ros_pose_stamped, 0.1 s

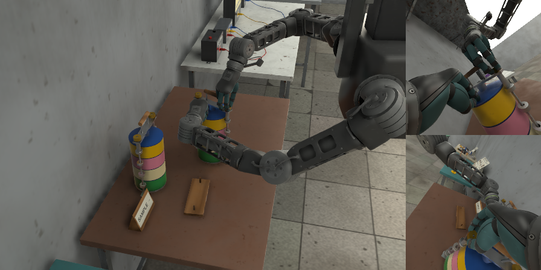R 448 -194 274, 0 0 -100, 53 85 0, 17, tips 14 31 123, 24 61 125, 6 66 125, -10 44 56. L 541 -188 235, -6 -68 -73, 7 73 -68, 0, tips 13 -46 120, 24 -49 125, 6 -54 127, -10 -41 63. Base. Camera 430 1193 1125, 7 -81 -58, -100 -8 -1
right_pose: {position: {x: 0.4480, y: -0.1942, z: 0.2742}, orientation: {x: -0.275, y: -0.961, z: 0.002, w: 0.001}}
right_gripper: {position: 0.0173}
right_thumb: {thumb_x: 0.0142, thumb_y: 0.0312, thumb_z: 0.1234}
right_index: {index_x: 0.0237, index_y: 0.0613, index_z: 0.1247}
right_middle: {middle_x: 0.0058, middle_y: 0.0658, middle_z: 0.1254}
right_ring: {ring_x: -0.0100, ring_y: 0.0436, ring_z: 0.0555}
left_pose: {position: {x: 0.5406, y: -0.1880, z: 0.2353}, orientation: {x: -0.046, y: -0.929, z: 0.368, w: 0.016}}
left_gripper: {position: 0.0000}
left_thumb: {thumb_x: 0.0134, thumb_y: -0.0465, thumb_z: 0.1198}
left_index: {index_x: 0.0240, index_y: -0.0485, index_z: 0.1251}
left_middle: {middle_x: 0.0063, middle_y: -0.0538, middle_z: 0.1273}
left_ring: {ring_x: -0.0102, ring_y: -0.0409, ring_z: 0.0626}
base: {forward: 0.0000, left: 0.0000, turn_left: 0.000}

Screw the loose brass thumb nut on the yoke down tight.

right_pose: {position: {x: 0.4476, y: -0.1947, z: 0.2741}, orientation: {x: -0.279, y: -0.960, z: 0.003, w: 0.001}}
right_gripper: {position: 0.0026}
right_thumb: {thumb_x: 0.0214, thumb_y: 0.0561, thumb_z: 0.1133}
right_index: {index_x: 0.0216, index_y: 0.0513, index_z: 0.1212}
right_middle: {middle_x: 0.0051, middle_y: 0.0499, middle_z: 0.1186}
right_ring: {ring_x: -0.0100, ring_y: 0.0437, ring_z: 0.0555}
left_pose: {position: {x: 0.5362, y: -0.1862, z: 0.2203}, orientation: {x: -0.045, y: -0.933, z: 0.358, w: 0.020}}
left_thumb: {thumb_x: 0.0152, thumb_y: -0.0417, thumb_z: 0.1220}
left_index: {index_x: 0.0230, index_y: -0.0448, index_z: 0.1236}
left_middle: {middle_x: 0.0055, middle_y: -0.0450, middle_z: 0.1237}
left_ring: {ring_x: -0.0102, ring_y: -0.0408, ring_z: 0.0620}
base: {forward: 0.0000, left: -0.0001, turn_left: 0.000}
